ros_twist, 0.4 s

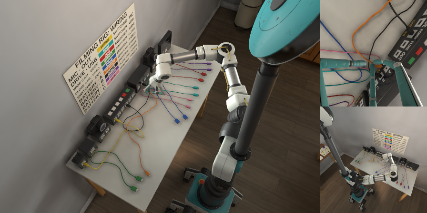R 655 -297 52, 39 0 -92, 92 2 39, 15, tips 0 -29 167, 6 1 199, -7 0 199. Base. Camera 146 500 1367, 25 -47 -85, -88 -47 0

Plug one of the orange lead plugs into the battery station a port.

twist: {linear: {x: 0.038, y: -0.008, z: -0.010}, angular: {x: 0.00, y: -0.11, z: 0.13}}
gripper: {position: 0.029}
thumb: {thumb_x: 0.000, thumb_y: 0.000, thumb_z: 0.000}
index: {index_x: 0.000, index_y: 0.000, index_z: 0.000}
middle: {middle_x: 0.000, middle_y: 0.000, middle_z: 0.000}
cmd_vel: {linear: {x: 0.000, y: 0.000}, angular: {z: 0.000}}
